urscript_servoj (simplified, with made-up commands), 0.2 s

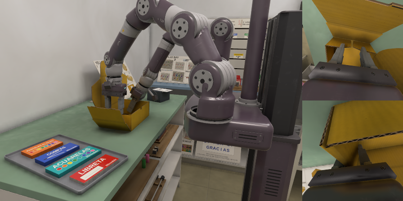R joints 5 -2 75 77 56 4 -60, 483 -218 831, 47 1 -88, -1 100 1, 35. L joints -24 32 20 85 0 42 -66, 463 9 882, 1 -1 -100, 100 1 1, 48. Torso joints 652. Base. Camera 33 815 1161, 30 -92 -24, -95 -32 2
right: servoj([0.0940, -0.0357, 1.3124, 1.3464, 0.9696, 0.0620, -1.0541])
right: rq_move(161)
left: servoj([-0.4162, 0.5562, 0.3471, 1.4917, 0.0082, 0.7377, -1.1468])
left: rq_move(124)
set_torso([0.652])
set_base([0.000, 0.000, 0.0000])

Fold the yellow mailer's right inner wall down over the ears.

right: servoj([0.1137, -0.0603, 1.3661, 1.3036, 0.9665, 0.0640, -1.0702])
right: rq_move(255)
left: servoj([-0.4168, 0.5663, 0.3568, 1.4956, 0.0067, 0.7243, -1.1458])
left: rq_move(121)
set_base([0.000, 0.000, -0.0001])
